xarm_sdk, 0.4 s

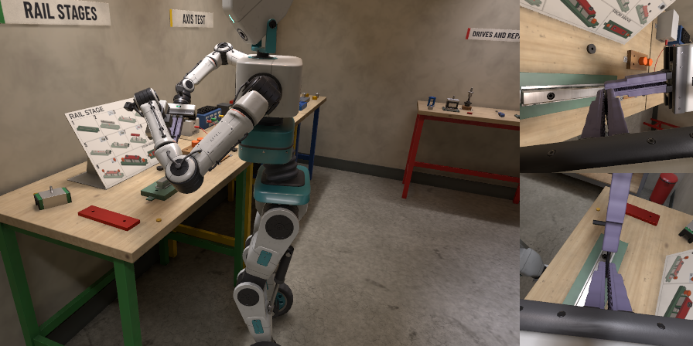R 399 -4 150, 0 71 -71, 100 0 0, 5. L 399 35 176, 0 -71 -71, 0 -71 71, 5. Base. Camera -37 1278 588, 7 -92 -38, -99 -9 5
right.set_servo_cartesian([399.2, -4.0, 149.9, -179.9, -45.1, 90.0])
right.set_gripper_position(36)
left.set_servo_cartesian([399.2, 35.0, 176.1, 134.9, 0.1, -0.1])
left.set_gripper_position(36)
base.move(0.0, 0.0, 0.0)

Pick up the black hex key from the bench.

right.set_servo_cartesian([399.2, -4.1, 150.1, -179.9, -45.1, 90.0])
right.set_gripper_position(189)
left.set_servo_cartesian([399.2, 35.4, 175.8, 135.0, 0.1, 0.0])
left.set_gripper_position(0)
